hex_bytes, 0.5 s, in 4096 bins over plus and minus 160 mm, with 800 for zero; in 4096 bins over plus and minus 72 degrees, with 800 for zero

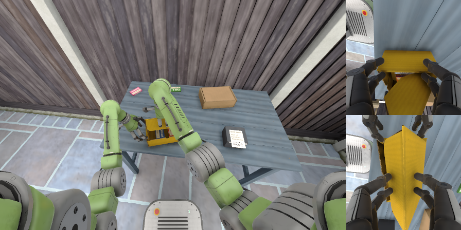R -57 601 434, -3 99 13, -19 -14 97, 47, tips 18 -32 147, 18 31 146, -18 31 146, -18 -32 147. L -177 685 412, 41 91 8, -18 0 98, 84, tips 18 50 147, 18 -50 147, -18 -50 147, -18 50 147. Base. Head 0 52. Camera 1554, 0 79 62, 100 0 0

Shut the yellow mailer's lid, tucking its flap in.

80775B8917847F97FFA4E80080D7F380080580D80080080080080080080080080080080080055C8008008008008008008008008008007EC7FC800800800800800
